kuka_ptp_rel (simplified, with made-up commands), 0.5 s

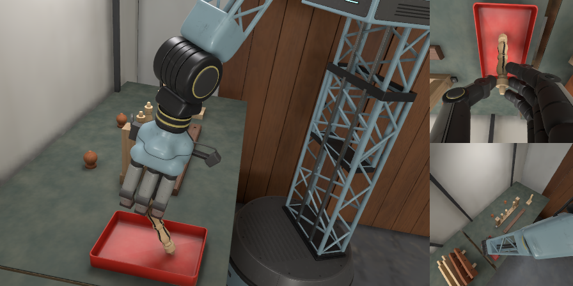R joints -48 73 -17 77 12 27 -33, 717 442 146, 19 -9 -98, 41 91 0, 19, tips 0 -20 176, 30 16 178, 0 22 178, -30 17 177. Torso joints 809. Camera 773 954 571, -28 -83 -49, -96 25 13

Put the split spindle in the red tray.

PTP_REL {A1 10.50, A2 7.25, A3 7.54, A4 -13.21, A5 0.59, A6 9.39, A7 -7.34}
GRIP(4.6)
SET_thumb({thumb_x 0.0, thumb_y -2.4, thumb_z 0.6})
SET_index({index_x 0.0, index_y 0.5, index_z 0.0})
SET_middle({middle_x 0.0, middle_y 1.0, middle_z 0.8})
SET_ring({ring_x 0.0, ring_y 1.0, ring_z -0.2})
